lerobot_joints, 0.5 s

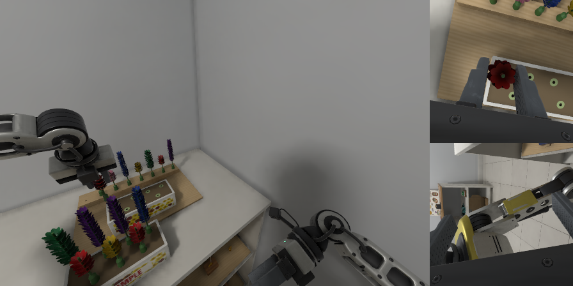R joints 7 43 -22 119 -74 82 -3, 270 -90 52, -30 85 -43, 50 -24 -83, 110. L joints 122 62 -117 115 -103 84 87, 463 325 173, 36 26 -90, 57 -82 -1, 29. Torso joints 351. Base. Camera 132 -2 456, 90 -2 -44, -3 -100 0
{"right_j1.pos": 7.2, "right_j2.pos": 43.5, "right_j3.pos": -21.7, "right_j4.pos": 119.4, "right_j5.pos": -74.4, "right_j6.pos": 81.6, "right_j7.pos": -3.4, "right_grip.pos": 100, "left_j1.pos": 121.9, "left_j2.pos": 62.0, "left_j3.pos": -117.2, "left_j4.pos": 115.4, "left_j5.pos": -102.5, "left_j6.pos": 83.6, "left_j7.pos": 86.9, "left_grip.pos": 26, "t1.pos": 351.4, "forward.pos": 0.0, "left.pos": 0.0, "turn_left.pos": 0.0}

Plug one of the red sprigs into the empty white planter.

{"right_j1.pos": 7.1, "right_j2.pos": 43.5, "right_j3.pos": -21.7, "right_j4.pos": 119.4, "right_j5.pos": -74.4, "right_j6.pos": 81.5, "right_j7.pos": -3.4, "right_grip.pos": 100, "left_j1.pos": 121.0, "left_j2.pos": 53.4, "left_j3.pos": -117.3, "left_j4.pos": 119.3, "left_j5.pos": -100.9, "left_j6.pos": 83.5, "left_j7.pos": 98.9, "left_grip.pos": 0, "t1.pos": 351.4, "forward.pos": -0.2, "left.pos": -0.1, "turn_left.pos": 0.0}
